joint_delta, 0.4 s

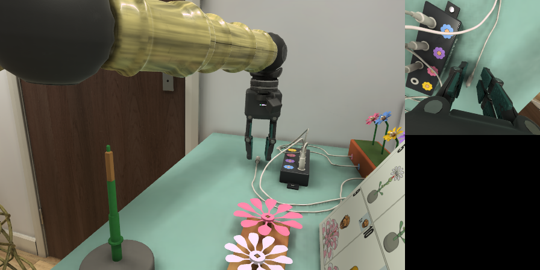R joints 86 7 89 70 87 87 157, 841 160 43, 0 0 -100, -100 7 0, 32. Torso joints 594. Camera 756 -526 284, -8 95 -29, 100 9 2

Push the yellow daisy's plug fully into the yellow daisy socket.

R487498490496492484499500
